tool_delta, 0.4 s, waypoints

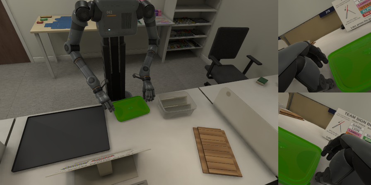R -138 784 675, 41 87 -27, 38 -43 -82, 42, tips 16 17 123, 26 76 124, 6 75 124, -13 40 67. L 108 787 788, -4 88 -47, -38 42 82, 40, tips 17 -19 123, 26 -76 125, 6 -76 124, -15 -76 121. Base. Camera 814, 5 68 73, 100 -7 0

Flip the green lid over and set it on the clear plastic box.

R500501502500500500499t500501500i500500500r500500499 L501501502500500500504t500504501i500500500m500500500r500501500
